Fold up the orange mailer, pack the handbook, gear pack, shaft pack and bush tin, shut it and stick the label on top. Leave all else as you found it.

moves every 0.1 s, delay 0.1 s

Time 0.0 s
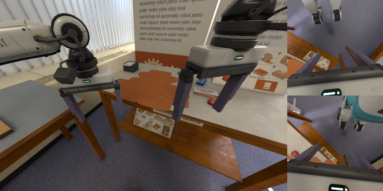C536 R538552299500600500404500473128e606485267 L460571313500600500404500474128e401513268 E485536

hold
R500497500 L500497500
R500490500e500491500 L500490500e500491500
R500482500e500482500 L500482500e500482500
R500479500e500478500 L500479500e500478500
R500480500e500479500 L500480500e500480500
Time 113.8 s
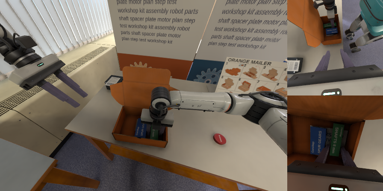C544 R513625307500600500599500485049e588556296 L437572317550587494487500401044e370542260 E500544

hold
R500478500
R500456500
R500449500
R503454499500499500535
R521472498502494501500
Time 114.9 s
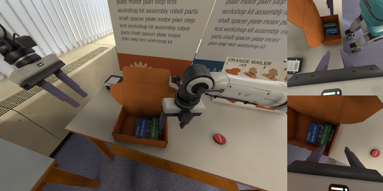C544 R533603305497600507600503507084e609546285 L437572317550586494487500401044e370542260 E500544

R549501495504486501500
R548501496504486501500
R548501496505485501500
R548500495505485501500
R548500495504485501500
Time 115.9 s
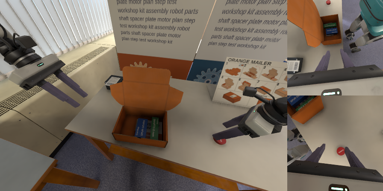C544 R587603300483597520580502561084e637535222 L437572317550586494487500401044e370542260 E500544

R527501497503492501500e497497482
R509500499e499500495
R501500500500499499500
hold
R499500500
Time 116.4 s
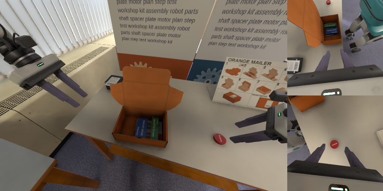C544 R600603299479595521571500570084e636533213 L437572317550586494487500401044e370542260 E500544

hold
hold
hold
R499500501
hold
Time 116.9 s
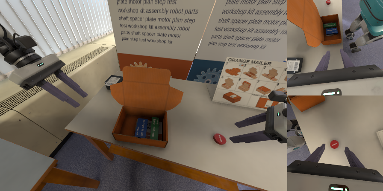C544 R600603299479596521571500571084e636533213 L437572317550587494487500401044e370542260 E500544

hold
hold
R499505501500492500500
R498511502500485500500
R498514502500482500500
R498513502500482500500
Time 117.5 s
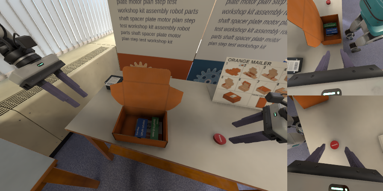C544 R599605299478596519564500576084e637534216 L437572317550587494487500401044e370542260 E500544

R498513502500482500500
R498513502500482500500
R497513502500482500500
R497513502500482500500
R498513502500482500500
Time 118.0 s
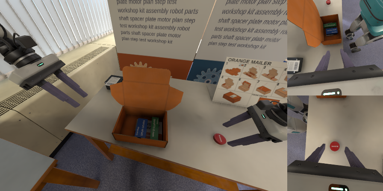C544 R598613301472596509531500595084e637536223 L437572317550587494487500401044e370542260 E500544

R498514502500483500500
R499520501500490500500
R500525500
R500520500
R500513500
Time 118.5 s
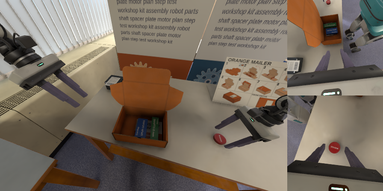C544 R597623301470595502507500600084e637539230 L437572317550587494487500401044e370542260 E500544

hold
hold
R500500500
R500500500500500499460
R500500500500500499460
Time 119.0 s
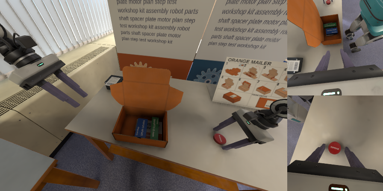C544 R597627301471596502508500600084e637539231 L437572317550587494487500401044e370542260 E500544

R500500500500500500460
R501500500500500500460
R501500500500500500460
R500500500500500500490
R500496500500500500490
R500489500500500500490
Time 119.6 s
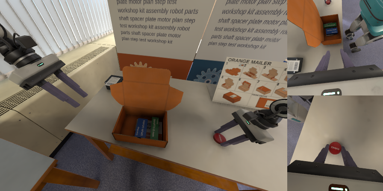C544 R597627301471596502508500600052e637539231 L437572317550587494487500401044e370542260 E500544

R500475501
R499461500
R499464500
R500482500
hold
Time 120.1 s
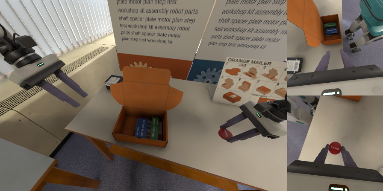C544 R597612301471596502508500600052e637537228 L437572317550586494487500401044e370542260 E500544

hold
hold
hold
hold
R478494499
R455488499
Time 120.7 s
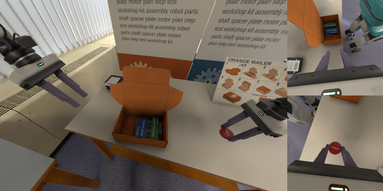C544 R596611301471596502508500600052e637537228 L437572317550587494487500401044e370542260 E500544

R447486499500501500500
R448486499
R449486498500501501500e497504528
R448486499e494502533
R448486499
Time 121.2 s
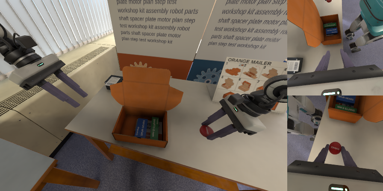C544 R567604300471596503510500600052e636540240 L437572317550587494487500401044e370542260 E500544

R448486498
R449486498500501501500
R448486499
R448486499500501501500
R449486499500501500500e467494547
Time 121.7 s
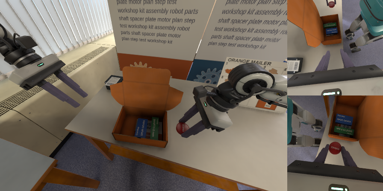C544 R538596300471596503510500599052e627542264 L437572317550587494487500401044e370542260 E500544

R449486499
R448486499500501501500
R448487499
R449488500
R450494506501501501500
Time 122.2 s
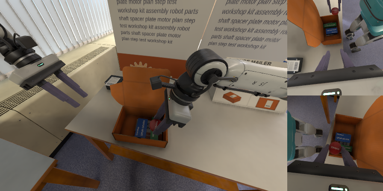C544 R509589299472596503512500599052e604538289 L437572317550587494487500401044e370542260 E500544

R452502515
R459513525500501501500
R467523532500501501500e471507510
R472528536e475510507
R476528534501501501500e477516505
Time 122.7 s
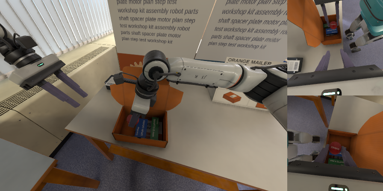C544 R486595311472596503514501599052e581539300 L437572317550587494487500401044e370542260 E500544

R486529521e486517502
R497530508e498516499
R501530502e502515498
R501531500
R501535500
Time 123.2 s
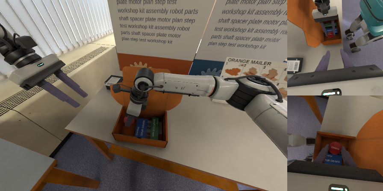C544 R480612318471596504515500599052e574547301 L437572317550587494487500401044e370542260 E500544

R501537501
R501528500
R500516499500500500511
R500506500
hold
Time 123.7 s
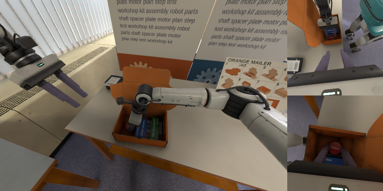C544 R480626318471596504515500599052e573555300 L437572317550587494487500401044e370542260 E500544

hold
hold
hold
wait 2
R500477500 L503504514498497494540
R500454500 L507509528497494488540
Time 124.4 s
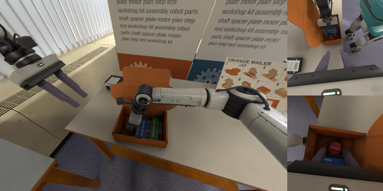C544 R481625318471596504515501599063e573555300 L437572318551586494488500401044e370542260 E500544

R500447500 L508511532497493486540
R503451499500500501481 L508510532497493486540
R519466494500500505500 L508509532497493486540
R537482488499501510500 L508509533497493486529
R545490485499502513500 L509509533497493486500
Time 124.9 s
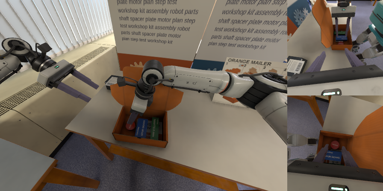C544 R484602317468595505515500599057e580544300 L441578334571571496499495400083e375549267 E500544

R546491485499502514500 L508510532497493486500
R545491485498501513500 L507510532497493486500
R545491485498501513500 L508510532497493486500
R545491485499501513500 L508510532497493486500
R545490485499501513500 L508509532497492487500
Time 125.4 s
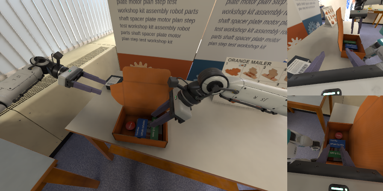C544 R512595308443582505518506598044e616549278 L446584354589546502510486402090e384557276 E500544

R545490485499501513500 L507509533496492487500
R545490485498501513500 L507509530497493487500
R545490485498501514500 L505506518499496492500
R545490487499501514500 L501502506
R541490497499501515500
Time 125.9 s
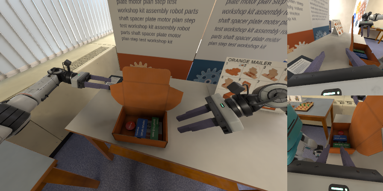C544 R535590301425566505518512598044e635544241 L449588367596527510516478404090e399561287 E500544

R535491511499502516500
R524493529499502516500
R512495542499501515500
R504497548499501514500
R502497550499502514500e490522539
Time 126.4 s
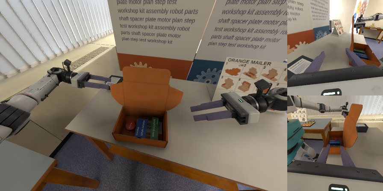C544 R551585313408539508516519597044e636542236 L449588367596527510516478404090e399561287 E500544

R502496550499502514500e486522541
R502496547500502512500
R501499528500501507500
hold
hold
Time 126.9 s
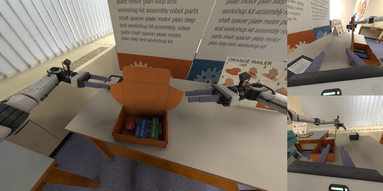C544 R552583335402520509514524596044e629554255 L449587367596527510516478404090e399561287 E500544

R500500500500501500500
hold
hold
hold
Re499507498
Re498512497
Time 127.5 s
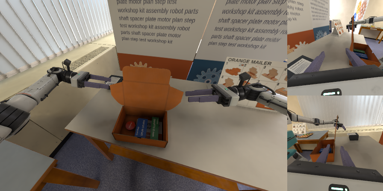C544 R552583335402520510514523596044e630554255 L449587367596527510516478404090e399561287 E500544

hold
Re499505499
hold
hold
R479501502
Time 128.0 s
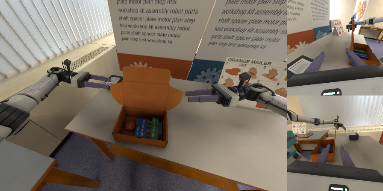C544 R552583335403520510514523596044e629558255 L449587367596527510516478404090e399561287 E500544

R459503505
R452503506
R453502505 L503500501
R454502505 L521497503
R457502505500501500460 L538496503
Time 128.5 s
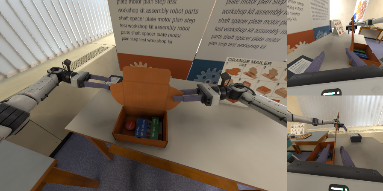C544 R535584337402520509514524596044e625562260 L449587367596527510516478404090e399561287 E500544

R474502503500500500460 L532507495
R492501500500500500460 L516518484499501499500
L507511475499505498500
R501500500500500500462 L505498469500509498500
L507492466500512497500
